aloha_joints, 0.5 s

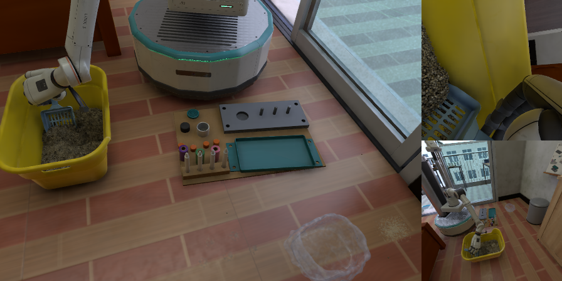R joints 34 72 78 111 -58 -79, 470 -512 135, -60 -29 -75, 45 -89 -1, 16, tips 20 44 177, 31 83 179, 6 81 178, -15 60 157, -31 63 143. Torso joints 24. Base. Camera 1213 119 895, -62 -2 -78, -9 100 4
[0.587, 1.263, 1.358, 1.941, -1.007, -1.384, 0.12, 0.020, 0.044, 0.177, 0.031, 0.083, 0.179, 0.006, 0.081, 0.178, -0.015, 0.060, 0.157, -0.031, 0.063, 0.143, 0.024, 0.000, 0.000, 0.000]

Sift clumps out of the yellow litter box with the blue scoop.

[0.623, 1.239, 1.414, 1.795, -0.821, -1.250, 0.01, 0.024, 0.070, 0.169, 0.029, 0.070, 0.176, 0.006, 0.070, 0.173, -0.015, 0.060, 0.157, -0.032, 0.063, 0.143, 0.024, 0.000, 0.000, 0.000]
